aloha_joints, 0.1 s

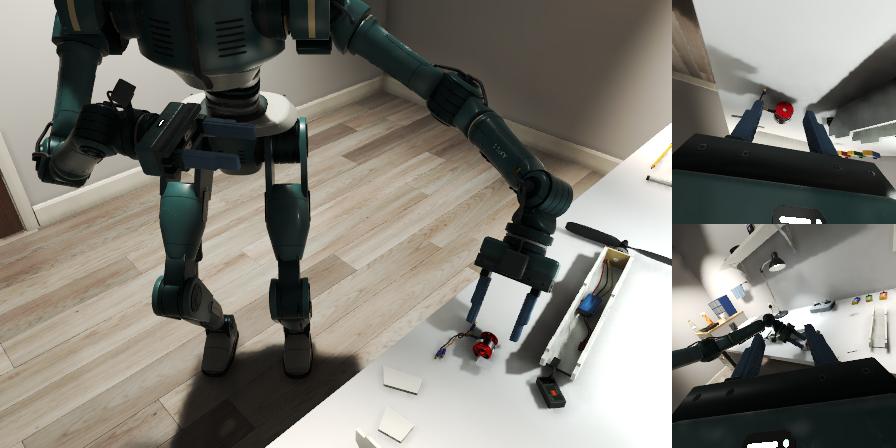R joints 42 5 -37 96 -100 46 -27, 492 139 291, 20 98 0, 96 -19 -18, 56. L joints 34 57 -25 57 -89 63 124, 559 508 31, 53 -34 -78, 54 84 0, 56. Torso joints 330. Camera 1127 288 631, -81 -2 -59, -3 100 0
[0.601, 0.989, -0.428, 1.001, -1.554, 1.092, 2.161, 0.51, 0.726, 0.089, -0.638, 1.679, -1.740, 0.799, -0.469, 0.51, 0.330]

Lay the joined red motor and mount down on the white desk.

[0.572, 1.071, -0.402, 1.094, -1.518, 1.127, 2.214, 0.51, 0.726, 0.089, -0.638, 1.679, -1.740, 0.799, -0.469, 0.51, 0.330]
